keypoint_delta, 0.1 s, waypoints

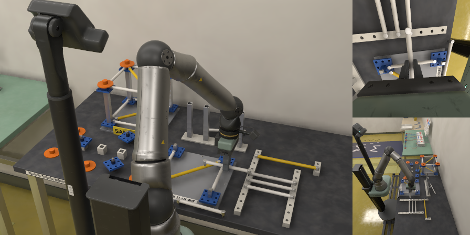R 157 946 1164, -4 99 -12, -35 -12 -93, 11. Base. Camera 1032, -1 54 84, 100 2 0

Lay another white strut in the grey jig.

R405491465495500491502502511 B500499500
